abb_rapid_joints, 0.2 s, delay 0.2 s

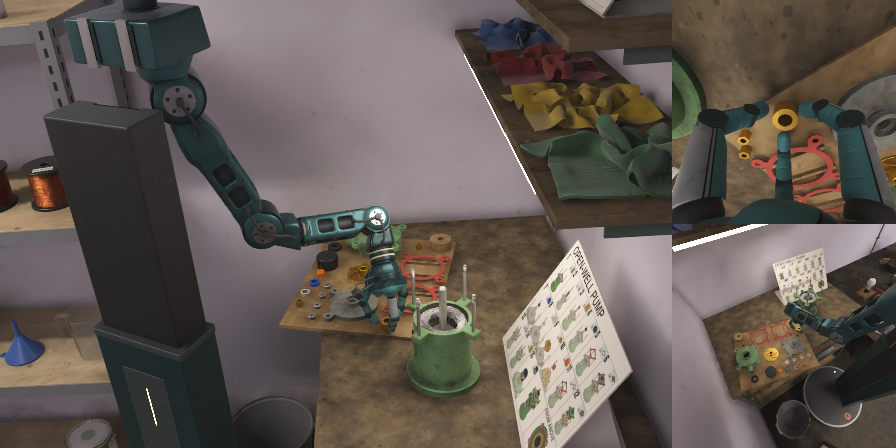R joints 46 15 71 -40 -89 -87, 294 -323 39, 0 0 -100, 74 67 -1, 42, tips 0 -29 152, 25 14 152, -25 15 153. Torso joints 845. Base. Camera -928 -946 1041, 75 46 -47, 48 -87 -8
MoveAbsJ [45.9,15.3,71.4,-40.3,-88.8,-86.6], vmax, fine, tool0;
g_MoveTo 41.6;
Set_thumb [0.0,-29.4,152.1];
Set_index [24.8,14.3,152.2];
Set_middle [-25.4,14.7,152.7];
Set_torso [844.5];
Set_base [0.0,0.0,0.0];

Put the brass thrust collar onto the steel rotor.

MoveAbsJ [45.9,15.4,71.4,-40.3,-88.8,-86.6], vmax, fine, tool0;
g_MoveTo 26.7;
Set_thumb [0.0,-25.4,152.2];
Set_index [19.6,11.1,151.3];
Set_middle [-19.5,11.0,151.8];
